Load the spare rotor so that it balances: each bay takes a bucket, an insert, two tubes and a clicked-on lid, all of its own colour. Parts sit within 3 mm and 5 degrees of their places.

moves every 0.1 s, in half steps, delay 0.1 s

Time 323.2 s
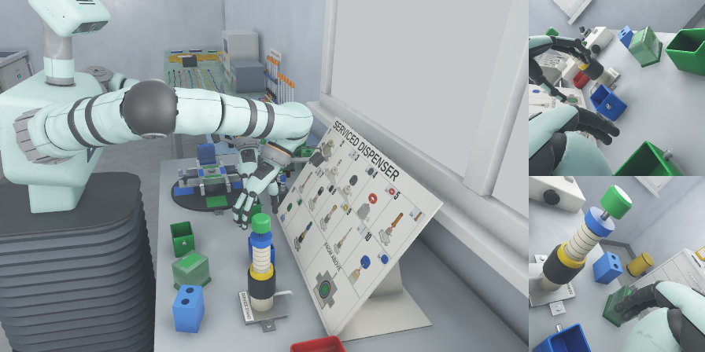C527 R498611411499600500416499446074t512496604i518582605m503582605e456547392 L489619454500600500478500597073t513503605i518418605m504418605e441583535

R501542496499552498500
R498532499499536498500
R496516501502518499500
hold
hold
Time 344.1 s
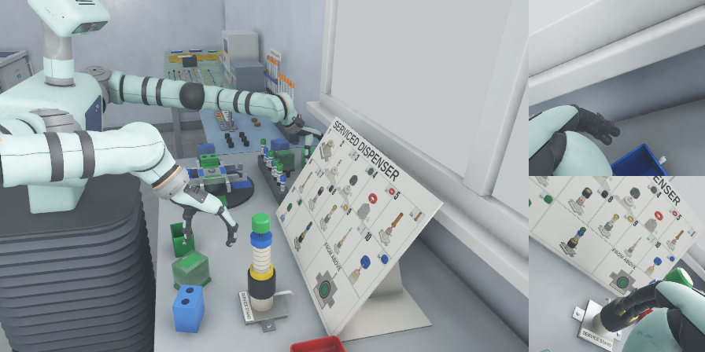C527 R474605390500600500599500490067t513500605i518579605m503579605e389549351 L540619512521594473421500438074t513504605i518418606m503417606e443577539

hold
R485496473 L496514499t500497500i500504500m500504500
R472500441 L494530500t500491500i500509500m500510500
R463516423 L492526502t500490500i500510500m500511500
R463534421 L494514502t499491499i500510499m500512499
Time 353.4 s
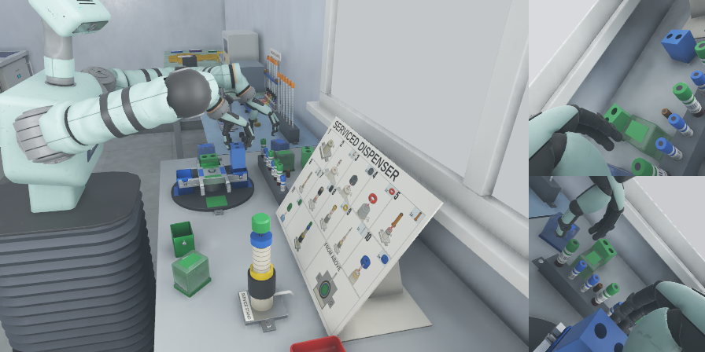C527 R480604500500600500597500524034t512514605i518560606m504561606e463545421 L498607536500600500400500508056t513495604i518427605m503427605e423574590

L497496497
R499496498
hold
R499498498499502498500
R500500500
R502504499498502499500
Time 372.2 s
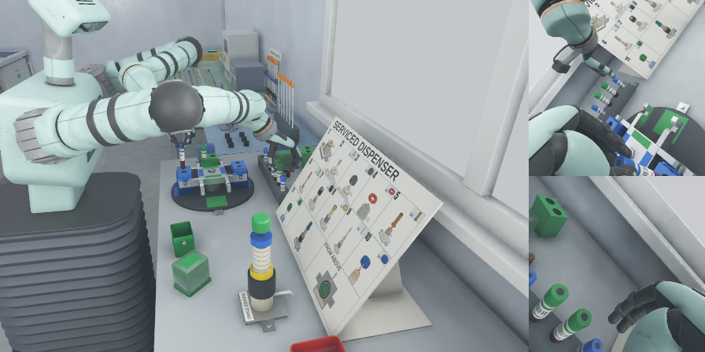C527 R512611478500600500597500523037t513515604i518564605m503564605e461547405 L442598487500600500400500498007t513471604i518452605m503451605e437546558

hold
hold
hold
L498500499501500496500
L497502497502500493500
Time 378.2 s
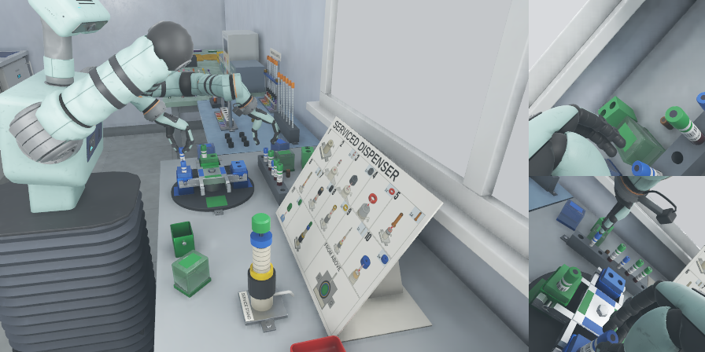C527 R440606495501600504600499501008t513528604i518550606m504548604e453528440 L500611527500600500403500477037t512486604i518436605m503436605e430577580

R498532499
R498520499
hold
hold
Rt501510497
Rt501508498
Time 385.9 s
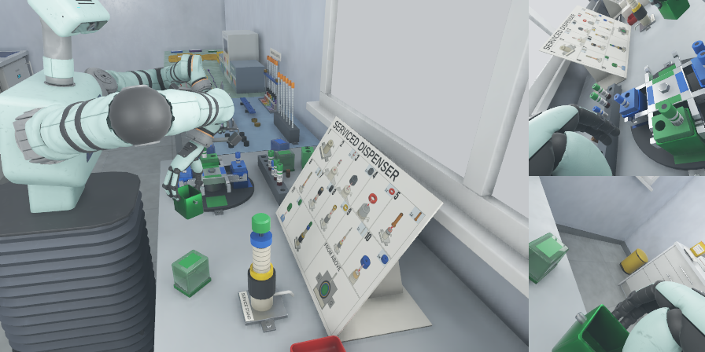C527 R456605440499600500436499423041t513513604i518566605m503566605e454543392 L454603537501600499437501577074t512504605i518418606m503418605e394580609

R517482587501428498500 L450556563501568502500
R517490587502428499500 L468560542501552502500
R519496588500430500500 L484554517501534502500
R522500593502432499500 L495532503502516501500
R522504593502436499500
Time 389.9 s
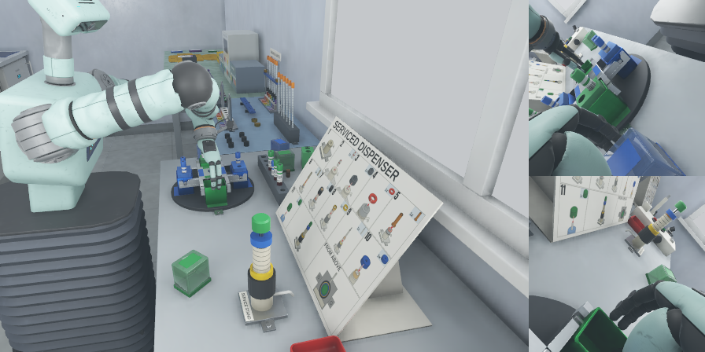C527 R466618476500600499528499404049t512509605i518570606m503570605e461543434 L448624547500600500473500596043t513490605i518435606m503435606e385593609

R530432519502456499500 L498490499t500495499i499505499m500503499
R550436532502438499500 L498482499t501480497i499513497m500508498
R560452540500430500500 L499464496500496500500t503465491i499520494m500512497
R565472541500428500500 L498442494500488500500t503463489i499522493m500512496
R566484540502428499500 L499412490500472500500t503462488i499524493m500514496e505450511
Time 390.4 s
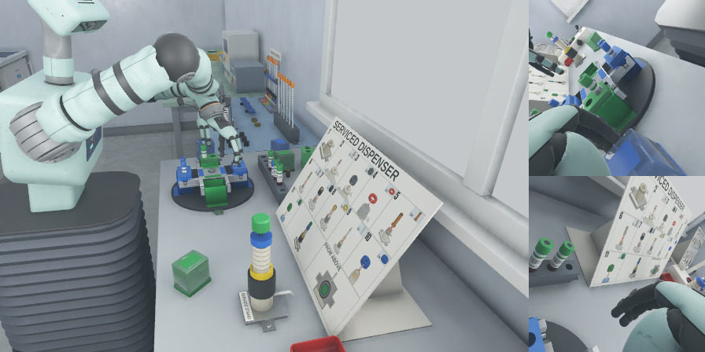C527 R479605485499600499575500434057t512504605i518574605m503574605e456531433 L448617547500600500469500595040t513489605i517437605m503437605e385588610

R565490541502426499500 L497390482500456500500m501515496e505432511
R565494541501426498500 L493384467500444500500i500524492e510422508
R567498542501428498500 L491388449500438500500t503464489
R570506546504430499500 L489404428500432500500t502466490i501523493m500514496
R572516545504432501500 L489420412498428501500t502470492i501520495m500512497
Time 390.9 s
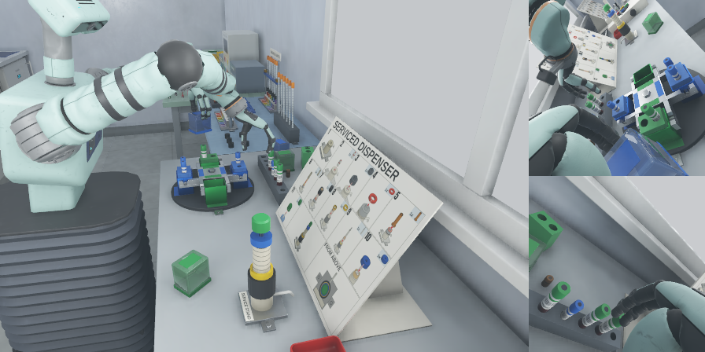C527 R498604498500600499600500496057t512504605i518574605m503574605e459537429 L446588536500600501425499566040t513489605i517437605m503437605e392565610

R554532531502448499500 L489442395498428501500t501473494i500517496m500511497
R529540515502468499500 L486462384498428501500t501475494i499515496m500510497
R509526504504484499500 L482480377498430499500t501477496i499514497
L482498377498434499500m500509498
L483522389499440498500t502472494i499517496m501511497e574408340
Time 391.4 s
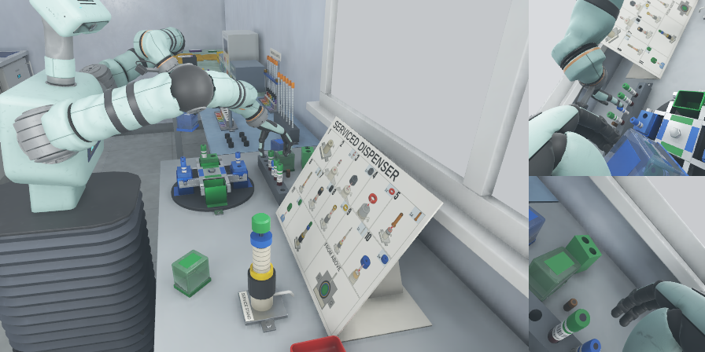C527 R506611502500600500597500524057t512504605i518574605m503574605e462545428 L443581505499600500400499507040t513490605i518437605m503437605e421535581

R496498499 L484544407499448498500t502468492i499519495m501512497e553440349
L491552442498464499500t502464490i499522494m501513496e535478396
L496546476498480499500t503462488i500523493m500514495e521502447
L497526495498490499500e513510480
hold
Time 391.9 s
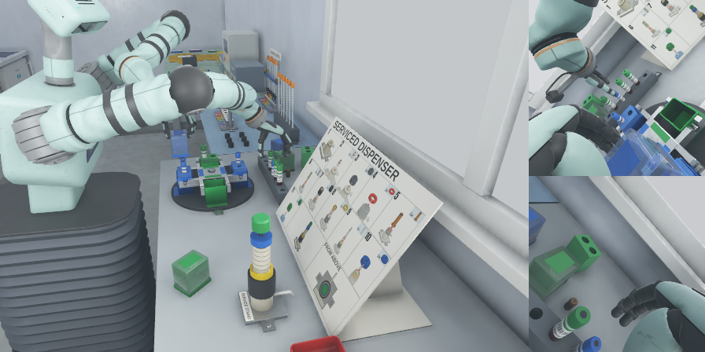C527 R506611502500600500597500524057t512504605i518574605m503574605e462545428 L441593491500600500403500477040t513490605i518438605m503437605e430527555

L496496501t503464489i499522493
Lt502466491i499521494m501513496
Lt502469492i499519495m501512496
Lt502472494i499517496m500511497
L499498498502502499500t502476495i499514496m500510497
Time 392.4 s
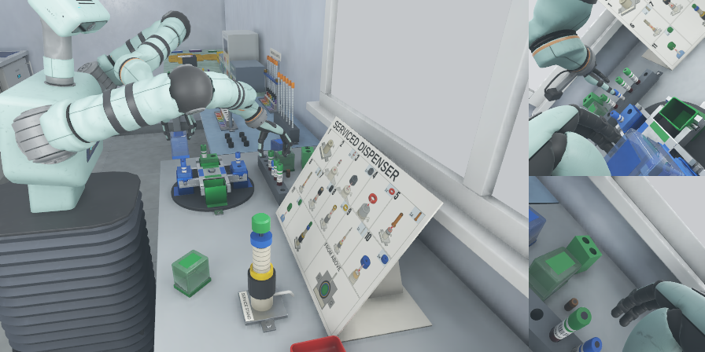C527 R506611502500600500597500524057t512504605i518574605m503574605e462545428 L441593491500600500403500477040t513490605i519438605m504437605e430527555

L503500497506502500500t501477496i499514497m500509498
L503508497506500500500t501478496i499513497
L501518498504500501500t502473494i499515496m500510497
L498530499t502468492i499518495m500512496
L498538501t503463489i499522493m500514495
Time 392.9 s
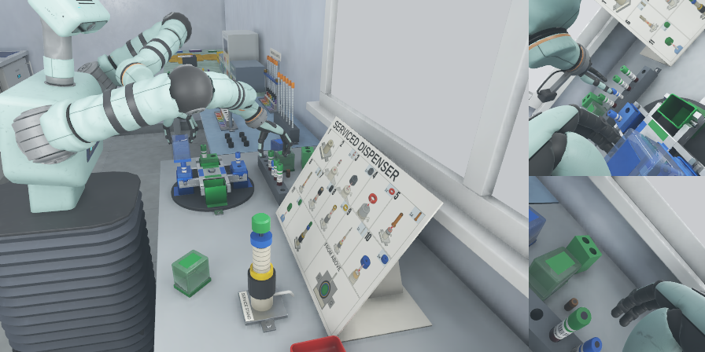C527 R506611502500600500597500524057t512504605i518574605m503574605e462545428 L442597491499600504403500477040t513490604i518438605m503437605e432529552

L498538501t503462488i499523493
L496532501
L496526499t503462488e515528500
L498520499t503464489
L498518501t502466491i500521494m501513496
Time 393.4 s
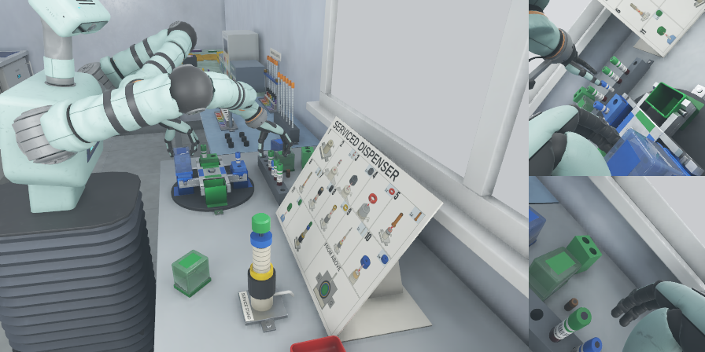C527 R506611502500600500597500524057t512504605i518574605m503574605e463545427 L442607491499600504403500477040t513490605i517438605m503438605e435536550

L498518501t502469492i500519495m501512496
L496520499t502471494i500517496m500511497
L496526501t502473494i500516496
L498526501i500518496m500511498
Lt503468492i500521494m501512497
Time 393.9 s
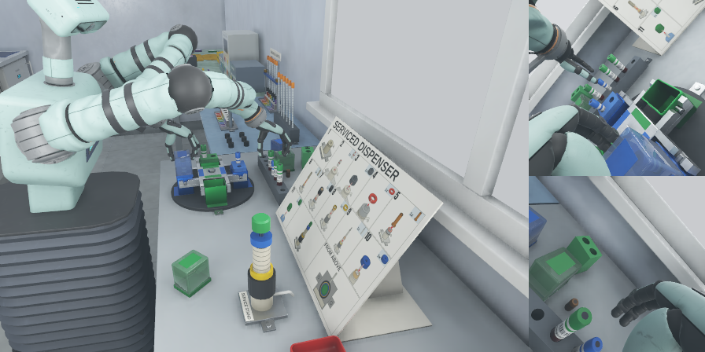C527 R505611502500600500597500524057t512504605i518574605m503574605e463545428 L442609490500600504403501477040t512490604i517437605m503437605e436537550

L496516501t503464490i500524493m501514497
L496500501t504463489m501514496
L496488501
L496480499t503462489
L496476499e496496509
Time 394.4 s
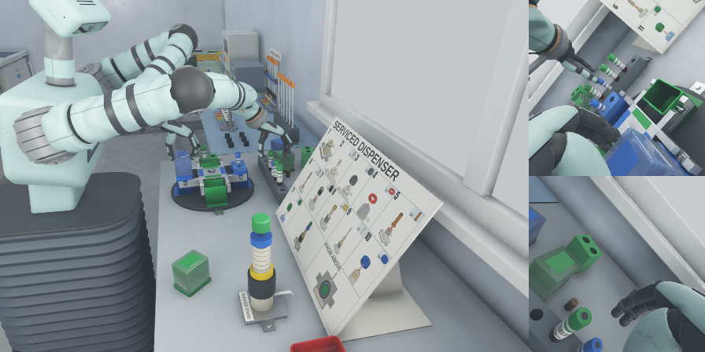C527 R506611502500600500597500524057t512504605i518574605m503574605e463545427 L442607491499600504403500477040t513490604i519438605m504438605e435535550

Lt503464490i498522493m500513496
Lt503466491i498521494m500512497
Lt502469493i498519495m500511497
Lt502471493i499518495
R500508500t500505500i500495500m500494500 L499502498t501485498i500509498m500505498
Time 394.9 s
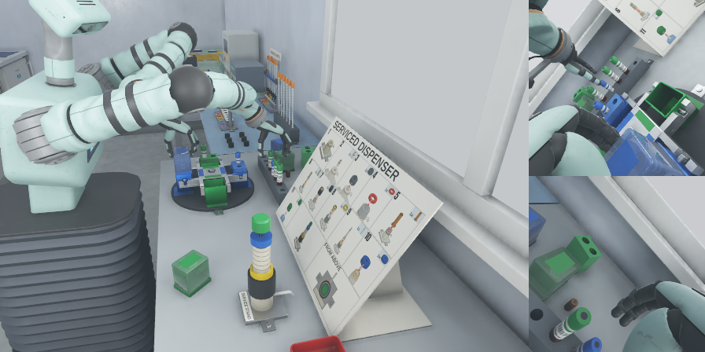C527 R506611502500600500597500524057t512504605i518574605m503574605e462545427 L442606491499600504403500477040t513490604i517438605m503438605e435535551

R500526500t500510500i500489500m500489500 L499512498t500499500i501500500m500501500
R499532498t500511500i500489500m500488500 L499514498t500501500i501499500m500499500
R498524499t500510500i500488500m500488500 Lt500501500i500499500m500499500
R496512501t500510500i500487500m500487500 L498496501t500501500i500498500m500498500
R496504501t500510500i500487500m500487500 L496490501t500502500i500497500m500497500
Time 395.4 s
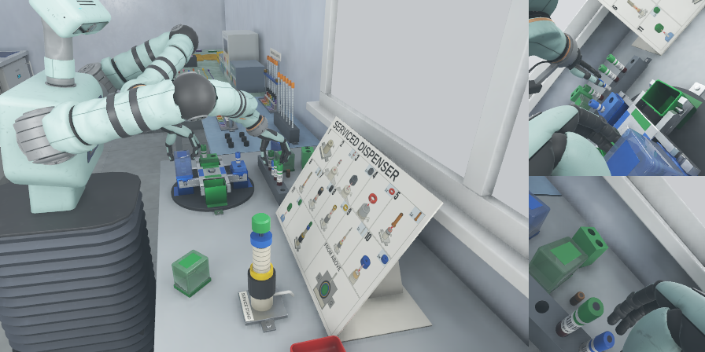C527 R506618502500600500597500524029t512517605i518558606m503558606e463549428 L442608490499600504403500477045t513494604i518436605m503436606e436537550

Rt500511500i500493500m500494500 L499474504t500505500i500492500m500492500
Rt500511499i500494499m500494499 L503452510t500509500i500487500m500487500
Rt501504499i500495499m500497499 L512448536500504500500t500507500i500488500m500488500
Rt501507497i499491497m500495498 L528460575498508501500t500503500e473526617
Rt501509496i499490497m500495498 L543478609498508501500
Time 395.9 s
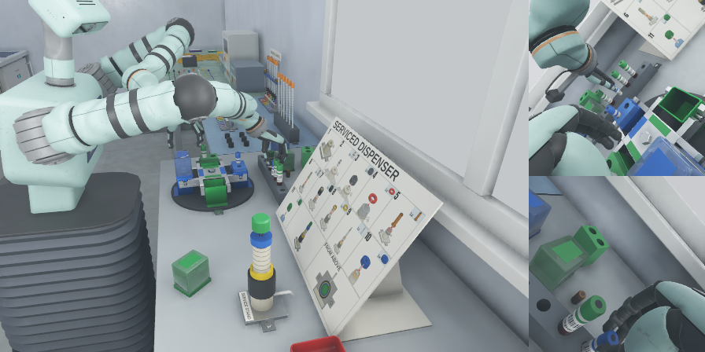C527 R506618502500600501597500524010t512526604i518549605m503548605e463549428 L446598499499600503402500480067t513502604i518422606m503422606e431535564

Rt501511496 L551492623498510499500
R498496501 L550498626498512499500t500499500
R498488499t502511497e502506499 L549498624499512498500
R497470497 L550496621500512500500
R497446497 L550496621500514500500
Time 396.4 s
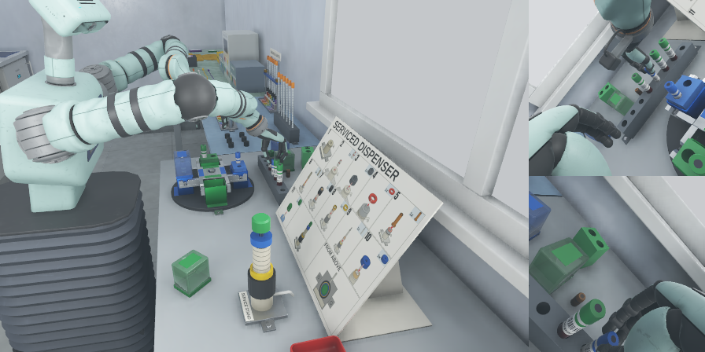C527 R506615503500600500597500524008t512527604i518548605m503547604e463548427 L460598533499600501400499491066t513500605i518421605m503421606e408551600

R491416496i499491497 L550500621499512498500
R480390495t502512497 L550508619499510498500
R453394487 L541520599499510498500
R413420477 L525536564
R396456474 L512534528502504499500
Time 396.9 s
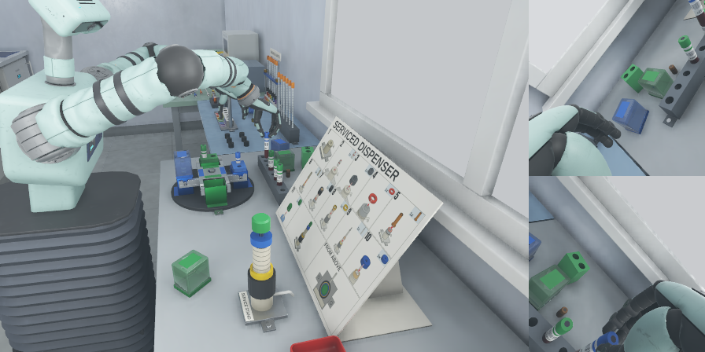C527 R496591500501600501597499524008t512527604i517548606m503547604e457532422 L472603562500600499400500500066t513500605i518421605m503421606e391558610

R402492474 L503514505
R431522481
R466544490
R491540496
R499518498
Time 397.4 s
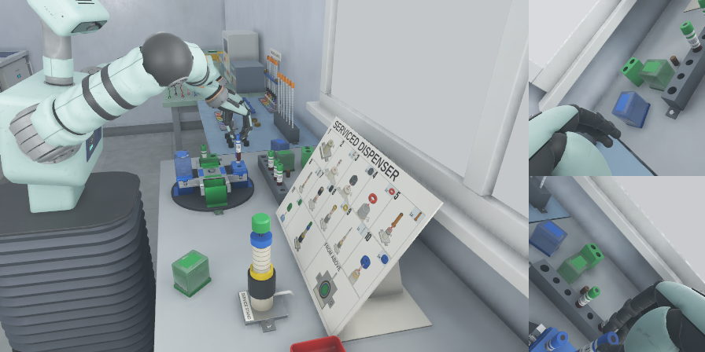C527 R481597497500600500597500524008t512527604i517548606m503547604e456531419 L473605563500600500400500501066t513500605i518421605m503421606e391559610

hold
hold
hold
hold
hold
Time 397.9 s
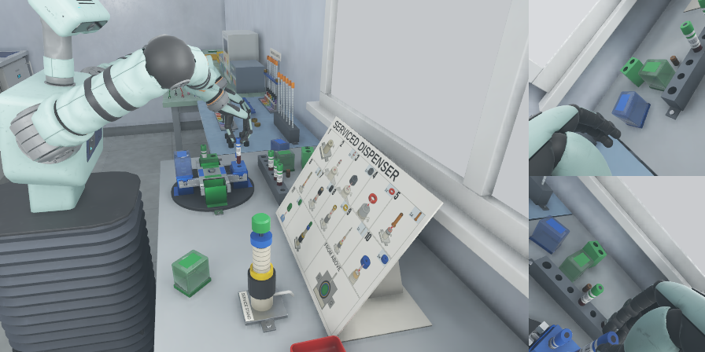C527 R481598497500600500597500524008t512527604i517548606m503547604e457531419 L473605563500600500400500501066t513500605i518421605m503421606e391559610

R498498499 L499496498
hold
L499496496
hold
hold
R499500498502500499500
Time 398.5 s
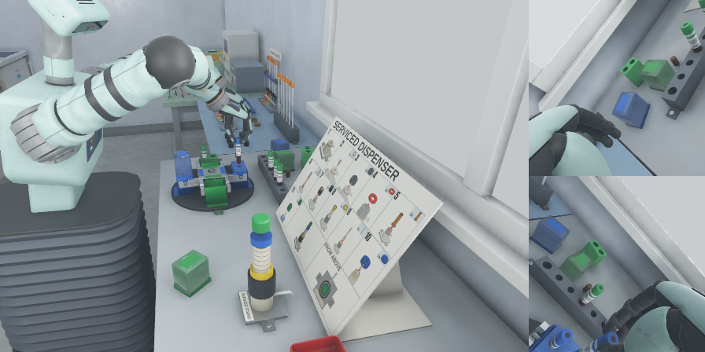C527 R481598497500600500597500524008t512527604i517548606m503547604e457531419 L473605563500600500400500501066t513500605i518421605m503421606e392559610

R499502498506500498500
R499508496
R497514497
R497524497t501511496
R498534499
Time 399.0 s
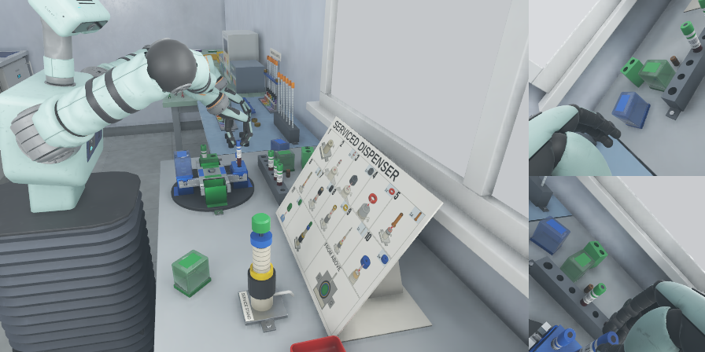C527 R481601497501600503597499524008t512527604i517548606m503547604e458533419 L473605563500600500400500501066t513500605i518421605m503421606e392559610

R498540499
R499540498
R499532496
R497520497
R498508499
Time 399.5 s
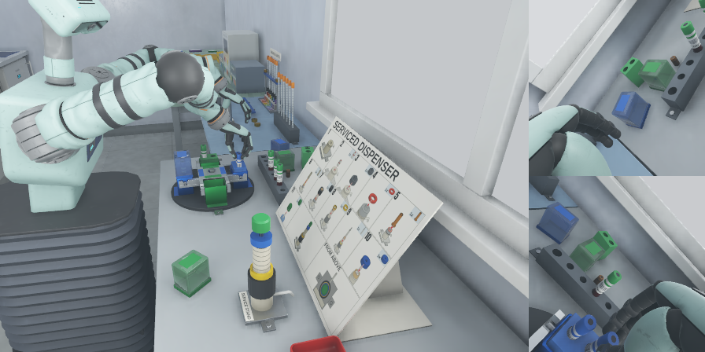C527 R481611497501600503597499524008t512527604i517548605m503547604e460539421 L473605563500600500400500501066t513500605i518421605m503421606e392559610

hold
hold
hold
R499498496t501506498i500495498m500498499 L529496486
R499496496t501500500i500499500m500499500 L563496471
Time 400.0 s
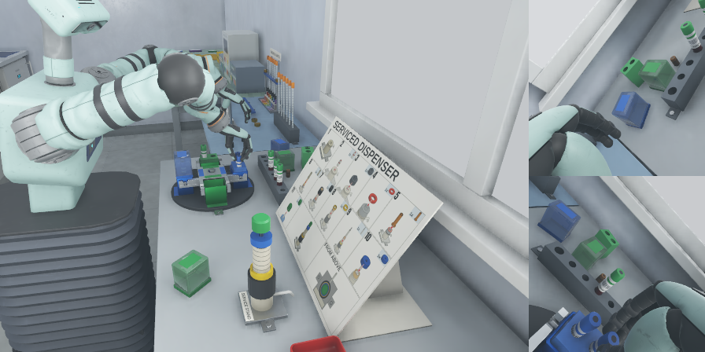C527 R481612497501600503597499524008t512527604i517548605m503547604e460539421 L474605562500600500400500501066t513500605i518421605m503421606e394560609

Rt500499500i500501500m500501500 L592498457
R499496496t500499500i500502500m500502500 L611498450
R497492497t500498500i500503500m500503500 L620496446
R497484497t500498500i500503500m500504500 L620494446
R498464492t500492500i500510500m500511500 L620496446
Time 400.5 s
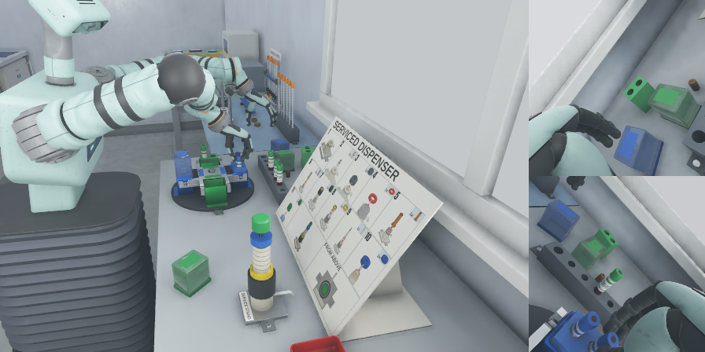C527 R481611497501600503597499524013t512524604i517551606m503549604e460538420 L502605551498600500400498501066t513500605i518421605m503421606e421566592

R503448479t501487501i500515500m500515501 L618500446
R512452443t501490501 L614516447
R521466406498500501500t501495500m501508500 L605532452
R525482384i500502500 L569546465
R526492377 L530550482
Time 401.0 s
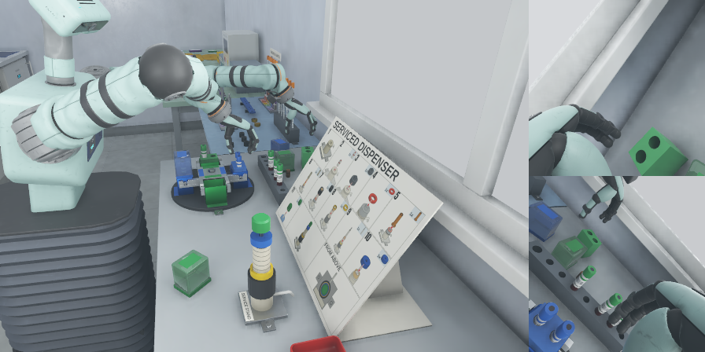C527 R484601482501600502597499524039t513514605i517566606m503565605e454533401 L533610537498600499400498501066t513500605i518421605m503421606e440570559

R526496379498500501500 L507530494
R525498382496502501500t500499500 L498508501
R526498386
R525502390
R519514414498500501500
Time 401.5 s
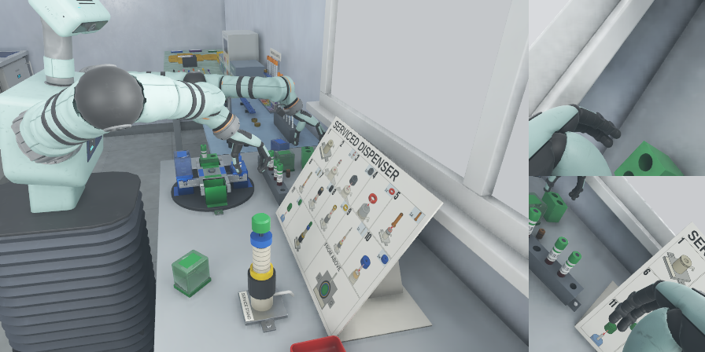C527 R492601449500600501597499523040t513513604i517566606m504566605e439538374 L535616536499600500400499501066t513500605i518421605m503421606e441573557

R512520445
R506514476
hold
hold
hold
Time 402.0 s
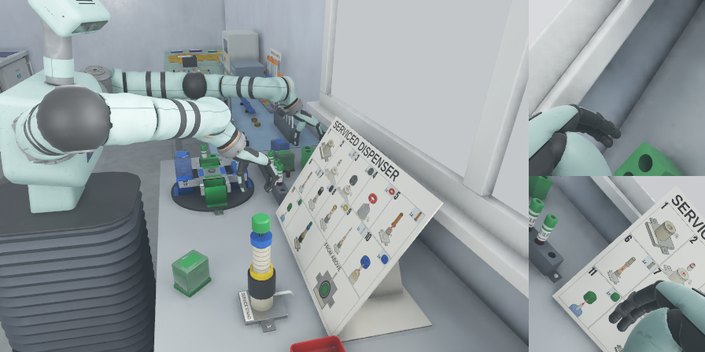C527 R495605438500600501597500523040t513513604i517565606m504566605e435541369 L536616536499600500400499501066t513500605i518421605m503421606e441573557

hold
hold
R497496503 L495496503
R497496505 L493496504
R497496505
hold
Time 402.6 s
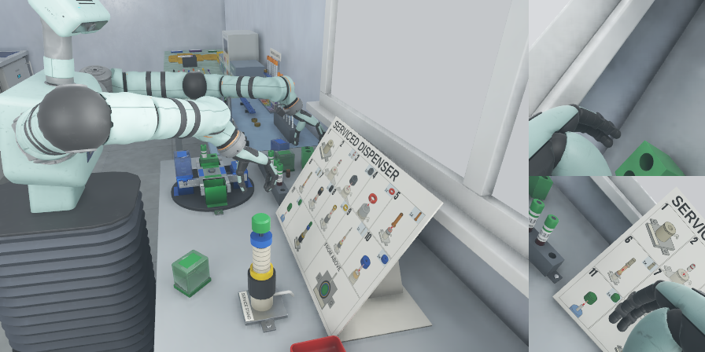C527 R495605438500600501597500523040t513513604i517565606m504566605e436541370 L535616536500600500400500501066t513500605i518421605m503421606e441573557

hold
hold
L494514502t500495500i500504500m500505500
L494532502t500489500i500510500m500510500
L494528502t500488500i500511500m500512500
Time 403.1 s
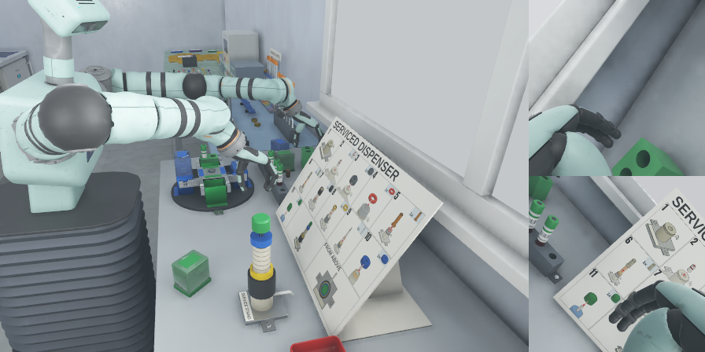C527 R494605438500600501597500523040t513513604i517565606m504566605e436541370 L535620536499600500400499501058t513496605i518425606m503426606e440575557

L495516503t500489500i500511500m500512500
L496506501t500490500i500512500m500512500
Lt500490500i500511500m500506500
Lt500495500i500506500
Lt500497499i500502499m500502499
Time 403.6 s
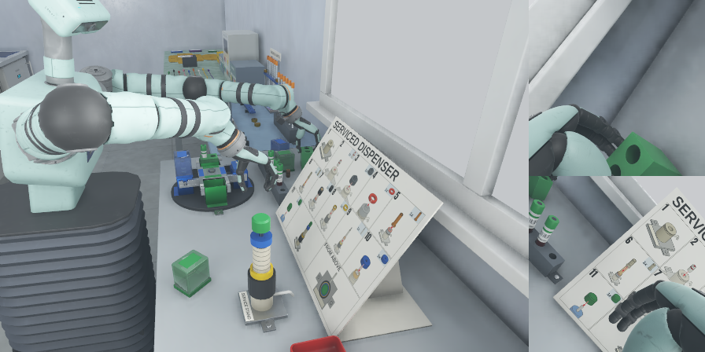C527 R494605438500600501597500523040t513513604i517565606m504566605e436541370 L535623536499600500400499501035t513486605i518438606m503438606e440576557

L495492503t501491498i499506498m500504498
L494482502t501484497i499510498m500506498
L494460502499504498500i499510498
L491438498499508498500t501482497i500511498m501507499
L483410490500516500500
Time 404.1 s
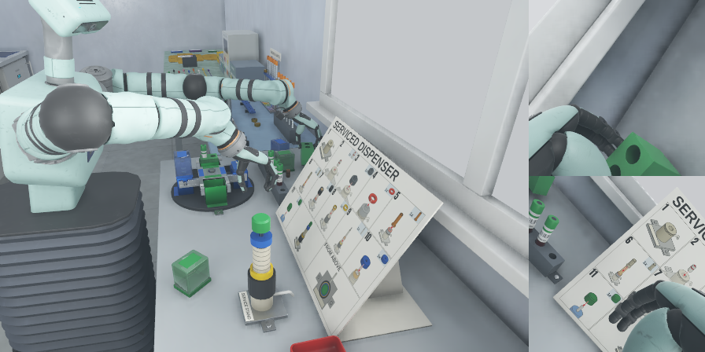C527 R495605439500600501597500523040t513513604i517565606m504566605e436541370 L535615536500600500400500504034t513485605i517439605m503439605e440573559

L473392482500526500500e496450518
L453394465500534500500m500507498
L434410447500540500500
L419438435500542500500
L408464425499546502500
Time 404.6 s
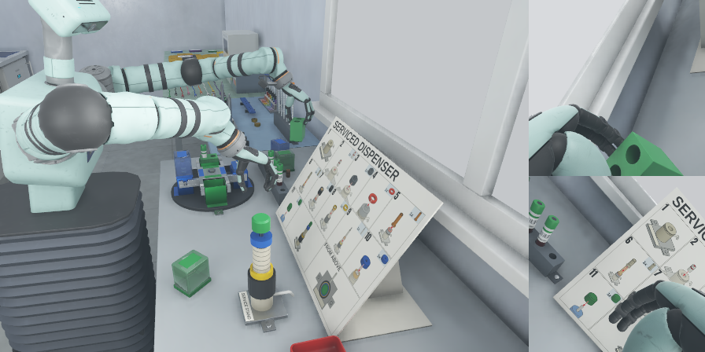C527 R494605438500600501597500523040t513513604i517565606m504566605e436541370 L521592525501600501406501535034t513485605i518439605m503439606e436563569

L402482420499548502500
L402494418499548502500
L402498418499548502500
L400498417499550502500
L400498417499548502500
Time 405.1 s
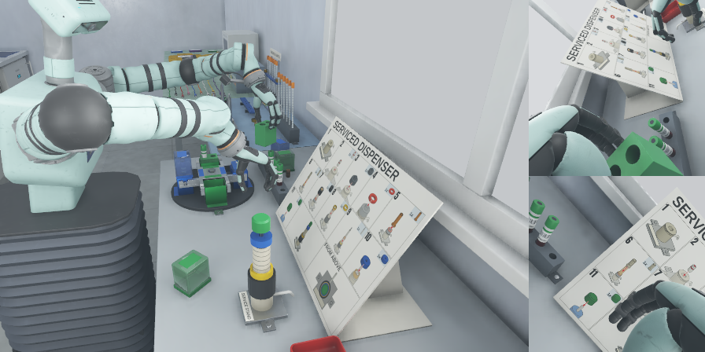C527 R495605439500600501597500523040t513513604i517565606m504566605e436541370 L495590502501600500431500573034t513485605i518439605m503439606e434565574

L401498416499548502500
L402502418499544502500
L404510420499540502500
L413532428501538502500
L427554441501532502500
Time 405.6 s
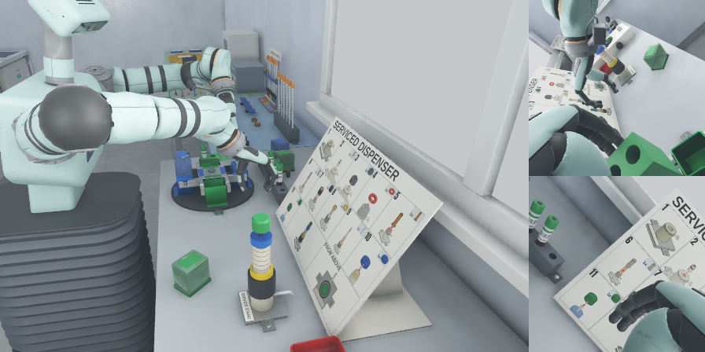C527 R494605438500600501597500523040t513513604i517565606m504566605e436541370 L470593481501600501465499594034t513485605i518439605m503439606e437569568

L455558464498522501500
L480550487498514501500
L491528498
L496508499
L496498499
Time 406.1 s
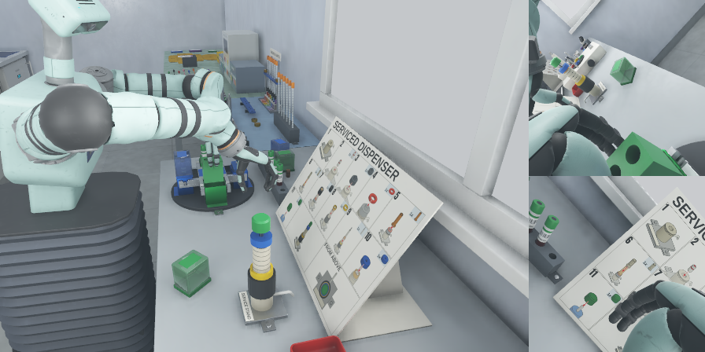C527 R495605439500600501597500523040t513513604i517565606m504566605e436541370 L464604476500600500476500597034t513485605i518439605m503439606e437577566

L496496501
hold
hold
L499498502
L501498504
hold
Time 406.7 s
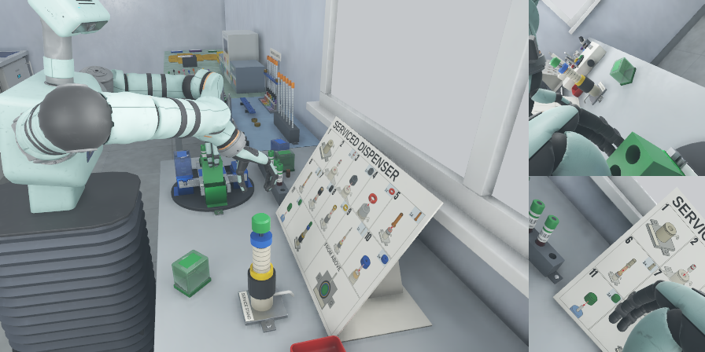C527 R495605438500600501597500523040t513513604i517565606m504566605e436541370 L464604476500600500476500597034t513485605i518439605m503439606e437577566

hold
hold
L498498501500504500500
L499500498501506498500
L499508498
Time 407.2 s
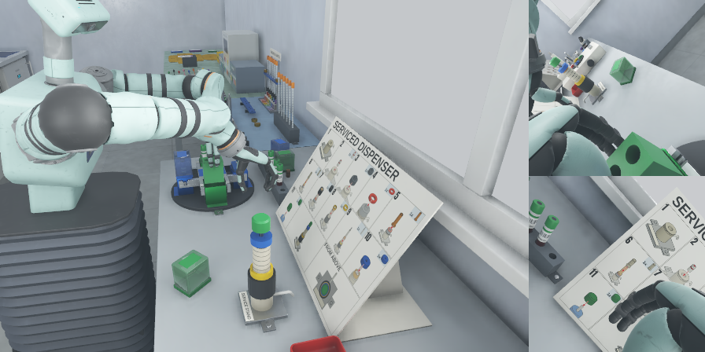C527 R494605438500600501597500523040t513513604i517565606m504566605e436541370 L465605476500600500478500597034t513485605i518439605m503439606e438577566

L500516500
L499526502
L497536503
L496540501
L498540501
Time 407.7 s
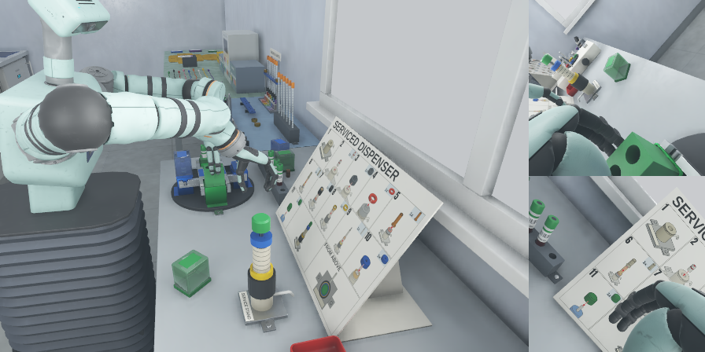C527 R495605438500600501597500523040t513513604i517565606m504566605e436541370 L465612476501600501478499598034t513485605i518439605m503439606e437583566

L498532501
L497522503
L497508503
hold
hold
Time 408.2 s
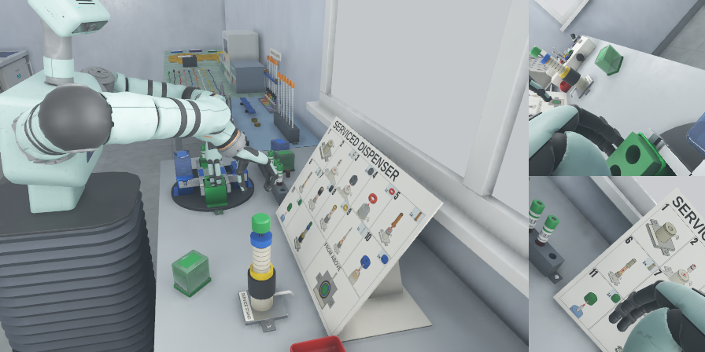C527 R494605438500600501597500523040t513513604i517565606m504566605e436541370 L465619476501600501478500598034t513485605i518439605m503439605e436587566

Lt501491499i500505499m500503499
Lt500499500i500501500m500501500
L496496501t500501500i500499500m500499500
L496494501t500501500i500498500m500498500
L498492501t500502500i500498500m500497500
L499484502t500502500i500497500m500497500
